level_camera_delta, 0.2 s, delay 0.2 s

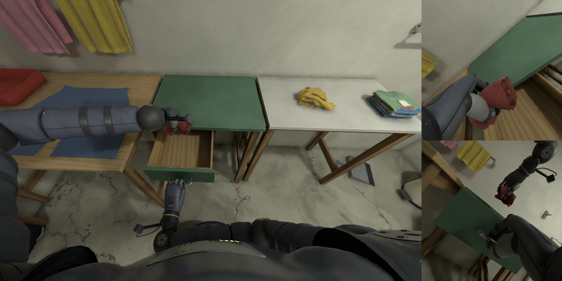R -148 633 226, 5 71 71, 2 -71 71, 0, tips 15 42 123, 20 51 123, 5 48 125, -12 52 121, -27 54 109. L -143 470 417, 1 99 14, -5 14 -99, 15, tips 16 -27 125, 21 -57 126, 4 -58 125, -12 -51 122, -27 -53 109. Base. Head -3 54. Camera 1344, 0 81 59, 100 0 0

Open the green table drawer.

R498497496500500502500t504534480i499483491m500494497r501490494l502494498 L500575503516500499485t499496499i500502500m500500499r500501500l500499500 B500500500 E501499
